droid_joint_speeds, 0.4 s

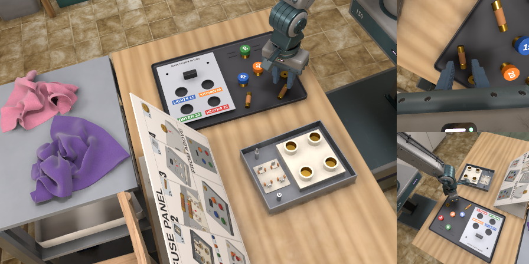R joints -4 31 11 113 -9 37 -17, 516 100 60, 0 0 -100, 61 -80 0, 30. Torso joints 480. Camera 906 787 999, -11 -55 -83, -93 34 -11

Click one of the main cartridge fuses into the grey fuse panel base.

[-0.02, 0.13, -0.02, 0.04, -0.05, -0.17, -0.02, 0.73, 0.000]
